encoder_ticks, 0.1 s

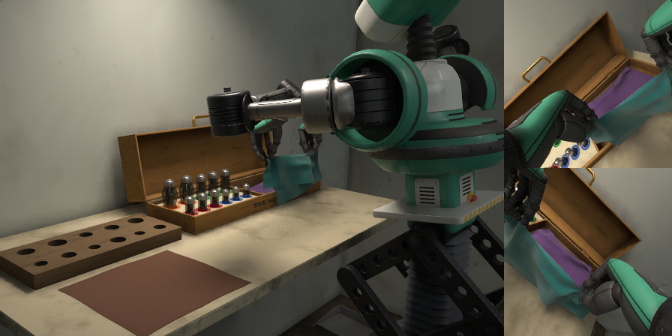R joints -29 127 23 117 76 -31 52, 519 -238 918, -1 1 -100, 97 23 -1, 0, tips 16 33 124, 22 48 125, 3 48 126, -12 47 122, -28 49 110. L joints 89 25 -83 105 48 -82 74, 517 -38 932, -1 -5 -100, -99 12 0, 0, tips 16 -45 122, 27 -52 126, 4 -52 125, -12 -47 122, -27 -49 109. Torso joints 223. Base. Camera -426 1065 1209, 66 -72 -21, -73 -68 2
1718,3492,2308,3382,2915,1696,2643,0,16,33,124,22,48,125,3,48,126,-12,47,122,-28,49,110,3064,2327,1107,3242,2597,1118,2893,0,16,-45,122,27,-52,126,4,-52,125,-12,-47,122,-27,-49,109,223,0,0,2048

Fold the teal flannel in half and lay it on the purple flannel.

1680,3520,2327,3339,2935,1715,2632,0,16,50,118,20,38,121,5,42,123,-12,47,121,-27,49,110,3063,2319,1107,3200,2596,1141,2867,0,18,-64,112,20,-38,119,5,-45,122,-12,-47,122,-27,-49,109,224,0,0,2048
